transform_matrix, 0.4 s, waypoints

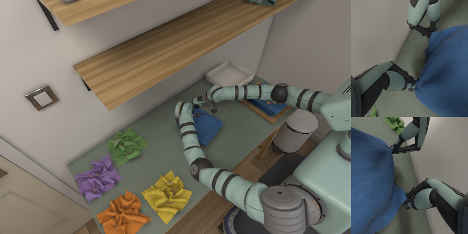R 686 -29 826, 19 -17 -97, 81 59 5, 0, tips 11 38 104, 19 44 106, 3 36 104. L 671 120 828, -8 12 -99, -94 33 12, 0, tips 14 -39 105, 19 -44 106, 3 -39 105. Base. Camera 127 509 1720, 52 -35 -78, -63 -78 -7
right matrix: -0.560 0.806 0.189 0.686 0.790 0.589 -0.169 -0.029 -0.247 0.055 -0.967 0.826; gripper: 0.000; thumb: 0.011 0.038 0.104; index: 0.019 0.044 0.106; middle: 0.003 0.036 0.104
left matrix: -0.338 -0.938 -0.081 0.671 -0.937 0.327 0.123 0.120 -0.089 0.117 -0.989 0.828; gripper: 0.000; thumb: 0.014 -0.039 0.105; index: 0.019 -0.044 0.106; middle: 0.003 -0.039 0.105
base: 0.000 0.000 0.000

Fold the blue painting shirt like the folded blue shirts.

right matrix: -0.558 0.806 0.196 0.688 0.788 0.589 -0.178 -0.031 -0.259 0.055 -0.964 0.815; thumb: 0.018 0.072 0.083; index: 0.016 0.020 0.093; middle: 0.005 0.026 0.098
left matrix: -0.338 -0.936 -0.098 0.673 -0.937 0.325 0.126 0.127 -0.086 0.134 -0.987 0.816; thumb: 0.019 -0.075 0.082; index: 0.014 -0.016 0.090; middle: 0.005 -0.026 0.097
